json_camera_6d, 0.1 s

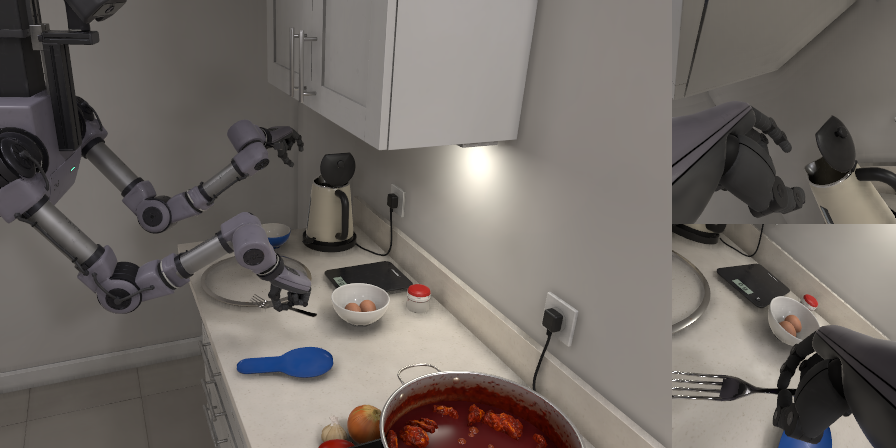R -109 201 1396, -7 90 43, 86 -16 49, 0, tips 15 37 108, 21 52 109, 5 44 68, -12 41 61, -27 39 55. L -122 -202 1752, 36 57 74, -34 82 -47, 27, tips 15 -18 125, 23 -75 125, 5 -44 74, -11 -40 66, -27 -38 59. Base. Camera 830, 3 -92 -39
{"right": {"position": [-0.109, 0.201, 1.396], "rotation": [-0.511, -0.401, 0.760, 0.856, -0.164, 0.490], "gripper": 0.000, "thumb": [0.015, 0.037, 0.108], "index": [0.021, 0.052, 0.109], "middle": [0.005, 0.044, 0.068], "ring": [-0.012, 0.041, 0.061], "little": [-0.027, 0.039, 0.055]}, "left": {"position": [-0.122, -0.202, 1.752], "rotation": [0.868, 0.082, -0.490, -0.341, 0.816, -0.467], "gripper": 0.027, "thumb": [0.015, -0.018, 0.125], "index": [0.023, -0.075, 0.125], "middle": [0.005, -0.044, 0.074], "ring": [-0.011, -0.040, 0.066], "little": [-0.027, -0.038, 0.059]}, "base": [0.000, 0.000, 0.000]}

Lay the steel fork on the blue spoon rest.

{"right": {"position": [-0.108, 0.206, 1.388], "rotation": [-0.370, -0.430, 0.823, 0.926, -0.103, 0.363], "gripper": 0.000, "thumb": [0.018, 0.042, 0.105], "index": [0.021, 0.049, 0.109], "middle": [0.005, 0.044, 0.067], "ring": [-0.012, 0.041, 0.061], "little": [-0.027, 0.039, 0.054]}, "left": {"position": [-0.122, -0.202, 1.752], "rotation": [0.868, 0.083, -0.490, -0.341, 0.816, -0.466], "gripper": 0.027, "thumb": [0.015, -0.018, 0.125], "index": [0.023, -0.076, 0.125], "middle": [0.005, -0.044, 0.074], "ring": [-0.011, -0.040, 0.066], "little": [-0.027, -0.038, 0.059]}, "base": [0.000, 0.000, 0.000]}
